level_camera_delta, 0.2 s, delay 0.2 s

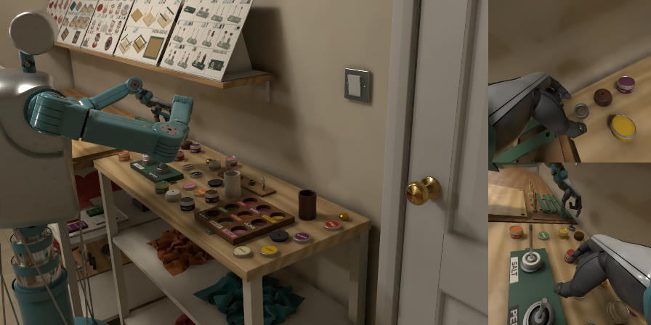R -293 560 1765, -38 92 6, 15 0 99, 34, tips 15 13 124, 15 81 125, 6 44 72. L -342 573 2082, 21 92 -33, -83 -1 -55, 41, tips 15 -9 124, 15 -85 125, 6 -44 74. Base. Camera 656, -1 34 94, 100 4 0

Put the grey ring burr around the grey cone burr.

R541480415499533500501t500500500i500500500m500499502 L519522513500500500501t500500500i500500500m500500500
